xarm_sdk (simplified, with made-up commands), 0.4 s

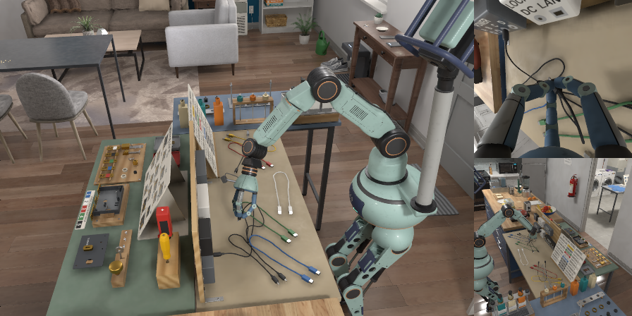R 584 132 941, 30 58 -76, -40 -65 -65, 4, tips 0 -5 144, 11 4 146, -12 4 146. Base. Camera 706 1237 1965, -9 -82 -57, -99 12 -2
arm.set_servo_cartesian([584.0, 131.7, 941.3, -139.4, 2.0, -30.0])
arm.set_gripper_position(23)
arm.move_thumb(0.0, -5.0, 144.5)
arm.move_index(10.9, 4.2, 146.1)
arm.move_middle(-12.4, 3.7, 146.2)
base.move(0.0, 0.0, 0.0)

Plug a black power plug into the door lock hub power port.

arm.set_servo_cartesian([592.7, 154.1, 959.0, -146.5, 3.1, -56.9])
arm.set_gripper_position(0)
arm.move_thumb(0.0, 4.9, 138.4)
arm.move_index(-7.7, -4.8, 134.5)
arm.move_middle(7.2, -4.3, 135.3)
base.move(0.2, 0.0, 0.0)
